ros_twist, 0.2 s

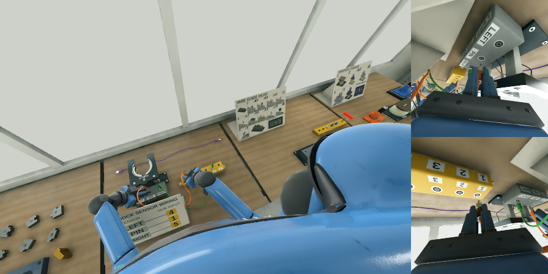R 421 -29 942, 53 37 -76, -57 82 0, 13. L 417 196 942, 26 -56 -79, 91 42 0, 13. Base. Camera 99 -26 1739, 55 -21 -81, -35 -94 0

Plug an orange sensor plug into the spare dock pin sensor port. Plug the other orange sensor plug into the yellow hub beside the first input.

right_twist: {linear: {x: 0.000, y: 0.001, z: -0.008}, angular: {x: -0.05, y: -0.02, z: 0.00}}
right_gripper: {position: 0.000}
left_twist: {linear: {x: 0.002, y: 0.004, z: -0.014}, angular: {x: -0.05, y: 0.01, z: 0.00}}
left_gripper: {position: 0.000}
cmd_vel: {linear: {x: 0.000, y: 0.000}, angular: {z: 0.00}}
